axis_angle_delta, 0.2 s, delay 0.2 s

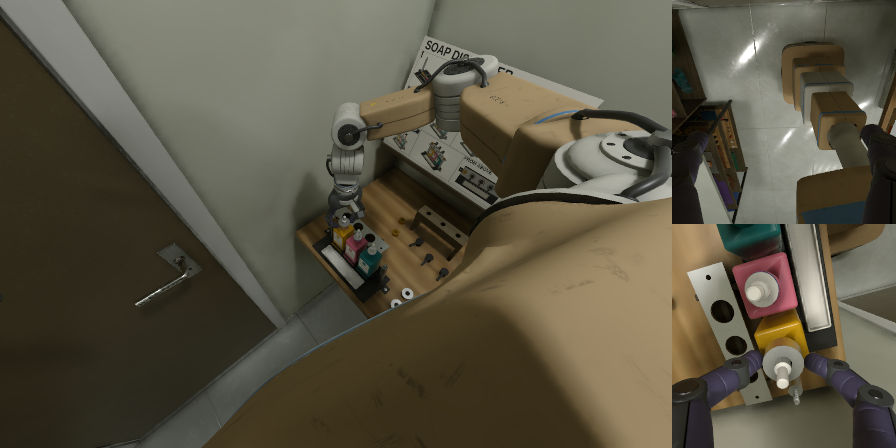R 374 -334 995, 0 1 -100, 30 95 1, 34, tips 0 -26 146, 0 25 146. L 332 230 1363, -18 0 -98, 0 -100 0, 126, tips 0 75 146, 0 -74 147. Base. Head -40 55. Camera 71 -47 1582, 44 -37 -82, -64 -77 0

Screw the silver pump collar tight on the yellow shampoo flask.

right position: 0.0 0.1 0.1; rotation: 0.00 0.00 1.00 55.2; gripper: 3.5; thumb: 0.0 -0.1 0.0; index: 0.0 0.0 0.0
left position: 0.0 0.0 0.0
